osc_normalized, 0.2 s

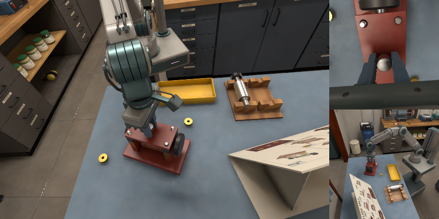R 662 -118 134, 1 -1 -100, 76 -65 1, 23. Camera 947 -120 548, -62 11 -77, 32 94 -12

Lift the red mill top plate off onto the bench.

[0.000, 0.000, 0.040, 0.000, 0.000, 0.000, 0.70]
